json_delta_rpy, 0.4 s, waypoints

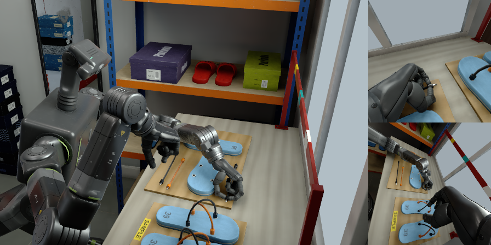R 427 -281 255, 0 1 -100, 67 74 0, 11, tips 15 29 124, 15 65 125, 6 44 74, -10 40 66, -21 39 60. L 629 -115 7, -9 -51 -85, -99 16 0, 1, tips 18 -34 106, 19 -56 108, 6 -44 65, -10 -41 58, -22 -41 52. Base. Camera 537 -1055 766, -5 89 -45, 100 8 3

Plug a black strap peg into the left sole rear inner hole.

{"right": {"thumb": {"thumb_x": 0.0, "thumb_y": 0.1, "thumb_z": 0.0}, "index": {"index_x": -0.4, "index_y": 0.0, "index_z": 0.0}, "middle": {"middle_x": -0.1, "middle_y": 0.0, "middle_z": -0.7}, "ring": {"ring_x": -0.1, "ring_y": 0.0, "ring_z": 0.1}, "little": {"little_x": 0.6, "little_y": 0.1, "little_z": -0.7}}, "left": {"position": {"x": -0.7, "y": 9.0, "z": 28.3}, "rotation": {"roll": 3.4, "pitch": -0.4, "yaw": -5.8}, "grip": 0.00, "thumb": {"thumb_x": 1.0, "thumb_y": -10.0, "thumb_z": -5.0}, "index": {"index_x": 1.9, "index_y": 8.9, "index_z": -5.2}, "middle": {"middle_x": 0.0, "middle_y": -1.0, "middle_z": -2.0}, "ring": {"ring_x": -1.0, "ring_y": -1.0, "ring_z": -1.0}, "little": {"little_x": 0.0, "little_y": -1.0, "little_z": -1.0}}}
